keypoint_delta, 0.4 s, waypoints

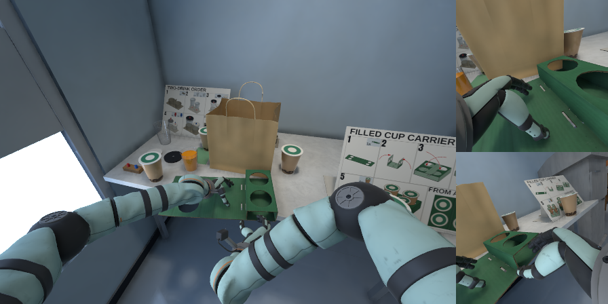R 64 497 340, -17 43 89, 97 -8 22, 42, tips 13 12 105, 18 67 105, 4 67 105. L 1 521 474, 56 83 3, -8 9 -99, 79, tips 7 4 103, 18 -88 104, 2 -86 106. Base. Head 4 22. Camera 548, -1 57 82, 100 1 0

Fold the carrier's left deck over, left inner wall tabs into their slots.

R520462507450524466516505509t500478499i500519500m500521500 L454469472454524528479512488t506493503i500511501m501507499 B500500500 E499500
